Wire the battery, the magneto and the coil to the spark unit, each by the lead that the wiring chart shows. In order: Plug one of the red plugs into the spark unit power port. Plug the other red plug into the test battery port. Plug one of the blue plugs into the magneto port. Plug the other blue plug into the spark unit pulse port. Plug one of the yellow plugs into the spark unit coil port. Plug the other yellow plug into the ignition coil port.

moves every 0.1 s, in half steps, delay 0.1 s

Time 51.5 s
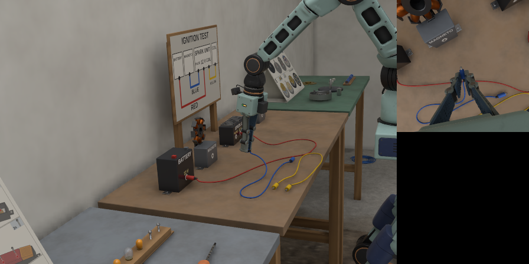C516 R534626629485598511554499584011e607503592

R456522505499482501500
R472518506
R486510506
R492506503
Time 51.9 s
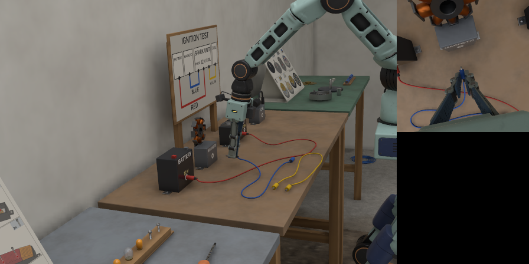C516 R524631630483598507540500592011e599509596

hold
hold
hold
R490500513501502501500
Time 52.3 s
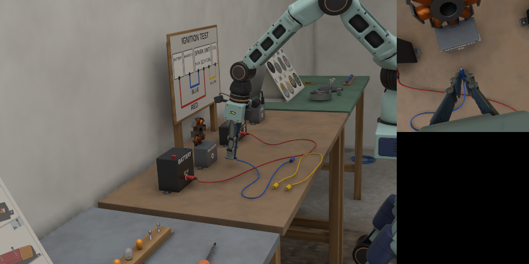C516 R523632631483598507540500592011e598510596

R478502526
R471504530
R469504529
R472502520
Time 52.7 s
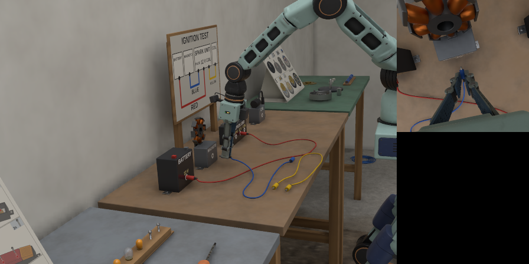C516 R518632636482598508541500591011e595512598

R475500515
R480500509
R482500507
R483500509
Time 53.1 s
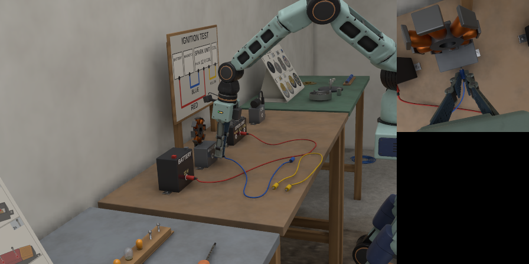C516 R513632639482598508541500591011e591515600

R479502510
R475502512
R471502513502500504500
R471500513
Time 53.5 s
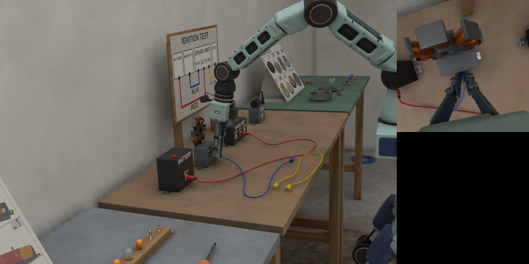C516 R511633640484598507541500591011e589518601

R465500516
R464500515
hold
hold
